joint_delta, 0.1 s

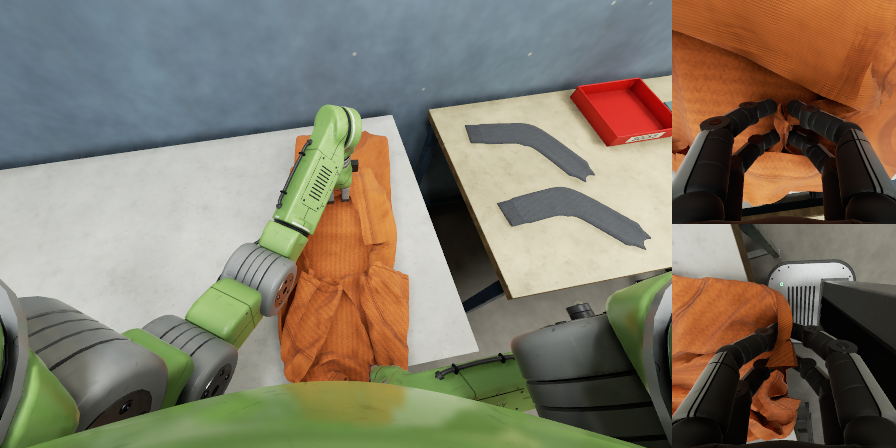R joints -101 -51 14 137 131 126 55, 83 -97 38, 8 0 -100, -100 0 -8, 0, tips 19 -6 148, 18 9 148, -18 9 149, -18 -8 148. L joints -25 10 39 57 132 127 -17, 540 -2 83, 8 1 -100, 99 8 8, 9, tips 18 10 146, 18 -15 146, -18 -11 147, -18 11 147. Torso joints 747. Base. Head 0 63. Camera 95 -1 773, 45 0 -89, 0 -100 0

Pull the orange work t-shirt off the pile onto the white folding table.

R500500500500500500500501t500522488i500472485m500471484r500529483 L500500500500500500500492t500495500i500504500m500505500r500495500 B500500500
